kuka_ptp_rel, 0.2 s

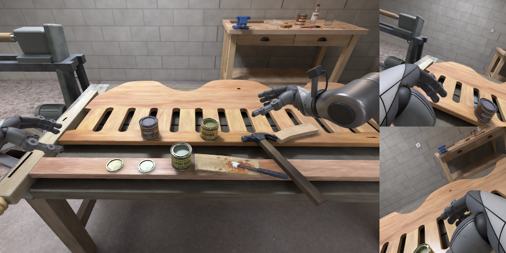R joints 36 56 -8 113 -124 66 -90, 654 -203 274, 36 76 -54, 88 -46 -6, 89, tips 10 -1 134, 25 104 136, 6 106 135, -11 107 131. L joints -5 72 22 125 -114 54 -100, 528 353 245, 45 -63 -63, -84 -54 -5, 69, tips 12 -8 134, 26 -93 135, 6 -93 135, -11 -44 71. Torso joints 619. Camera 141 2 577, 80 1 -60, 1 -100 0

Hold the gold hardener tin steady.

R: PTP_REL {A1 2.04, A2 -1.67, A3 -3.39, A4 -5.50, A5 1.99, A6 -2.86, A7 -7.60}
R: GRIP(94.6)
L: PTP_REL {A1 4.43, A2 2.97, A3 -6.11, A4 -1.57, A5 1.23, A6 -0.66, A7 -5.71}
L: GRIP(60.3)
L: SET_thumb({thumb_x 0.3, thumb_y -1.9, thumb_z 0.0})
L: SET_index({index_x -0.1, index_y 2.5, index_z -0.2})
L: SET_middle({middle_x 0.0, middle_y 1.7, middle_z 0.0})
L: SET_ring({ring_x 1.6, ring_y -0.8, ring_z -0.2})
